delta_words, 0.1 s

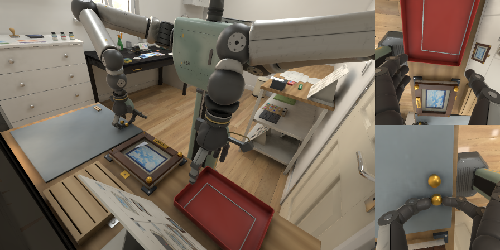R -242 488 677, 6 99 9, 60 -11 79, 17, tips 0 -19 128, 23 101 131, 0 15 131, -23 98 133. L 90 354 335, -1 100 -1, -60 -1 -80, 105, tips 0 62 145, 23 -60 147, 0 -61 146, -23 -60 147. Base. Camera 498, 6 56 83, 99 -11 0

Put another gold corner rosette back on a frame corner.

R down 1 away 1 tipaway 0 close 3t500501500i500501499m500495498r500504496 L right 0 open 1t500500500i500500500m500500501r500500500 B500500500
